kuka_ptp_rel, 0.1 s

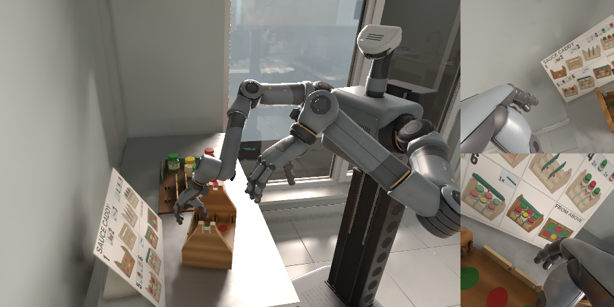R joints 90 40 -113 81 76 -55 99, 669 -145 89, -22 10 -97, 83 -51 -24, 81, tips 17 -3 123, 28 94 125, 6 96 124, -13 40 67. L joints 52 60 -26 123 58 -99 55, 568 188 398, 0 0 -100, -100 0 0, 96, tips 17 13 122, 29 -106 123, 6 -107 125, -18 -107 121. Torso joints 703. Camera 947 724 811, -39 -80 -45, -90 43 2

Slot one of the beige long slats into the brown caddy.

R: PTP_REL {A1 0.02, A2 -0.01, A3 -0.19, A4 0.15, A5 -0.56, A6 0.10, A7 0.09}
R: GRIP(58.9)
R: SET_thumb({thumb_x 0.0, thumb_y 4.3, thumb_z 0.2})
R: SET_index({index_x -0.3, index_y -4.5, index_z 0.7})
R: SET_middle({middle_x 0.0, middle_y -3.7, middle_z -0.1})
